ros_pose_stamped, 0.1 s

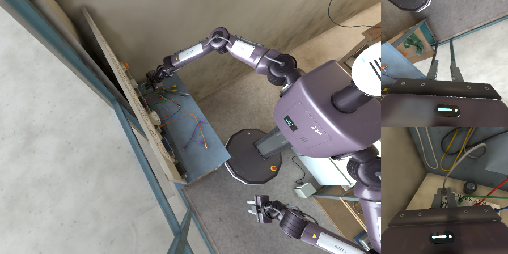R 556 -708 108, 57 -32 -76, 0 92 -39, 11. L 406 197 148, 26 -14 -96, 48 88 0, 30. Base. Camera 585 -12 1125, -12 -29 -95, -87 50 -4
right_pose: {position: {x: 0.5562, y: -0.7079, z: 0.1084}, orientation: {x: -0.059, y: 0.936, z: -0.189, w: 0.291}}
right_gripper: {position: 0.0111}
left_pose: {position: {x: 0.4064, y: 0.1969, z: 0.1477}, orientation: {x: 0.244, y: 0.958, z: -0.036, w: 0.143}}
left_gripper: {position: 0.0298}
base: {forward: 0.0000, left: 0.0000, turn_left: 0.000}

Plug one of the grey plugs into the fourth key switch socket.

right_pose: {position: {x: 0.5674, y: -0.7065, z: 0.1086}, orientation: {x: -0.058, y: 0.935, z: -0.190, w: 0.294}}
right_gripper: {position: 0.0000}
left_pose: {position: {x: 0.4070, y: 0.1968, z: 0.1476}, orientation: {x: 0.245, y: 0.958, z: -0.036, w: 0.143}}
base: {forward: 0.0000, left: 0.0002, turn_left: 0.001}
